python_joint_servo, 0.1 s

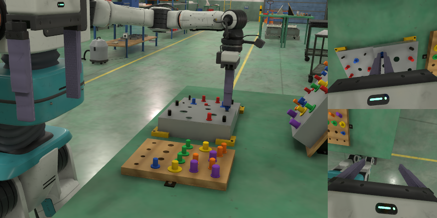R joints 119 78 -89 132 115 -107 58, 289 -309 244, 0 0 -100, 0 -100 0, 128. L joints 79 57 -76 86 -96 94 -152, 506 364 91, 0 0 -100, 0 -100 0, 10. Torso joints 390. Base. Camera 618 -824 413, -25 92 -29, 96 27 3
right.servo_j([2.080, 1.361, -1.551, 2.305, 2.010, -1.873, 1.014])
right.gripper.move(0.128)
left.servo_j([1.375, 0.992, -1.334, 1.507, -1.681, 1.635, -2.645])
left.gripper.move(0.010)
torso.move(0.390)
base.move(0.000, 0.000, 0.000)

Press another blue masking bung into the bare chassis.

right.servo_j([2.079, 1.359, -1.552, 2.304, 2.009, -1.873, 1.014])
left.servo_j([1.352, 0.991, -1.341, 1.504, -1.692, 1.607, -2.647])
left.gripper.move(0.000)
